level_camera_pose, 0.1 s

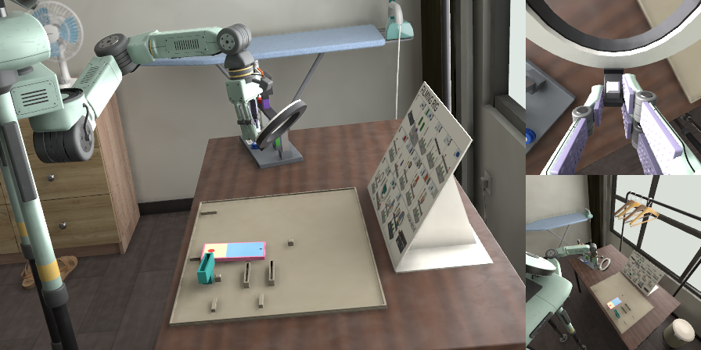R -90 568 1712, 8 100 -6, -57 0 -82, 19. Base. Camera 1497, -4 38 93, 99 11 0
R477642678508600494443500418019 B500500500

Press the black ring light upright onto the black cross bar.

R477641684519598490454500411010
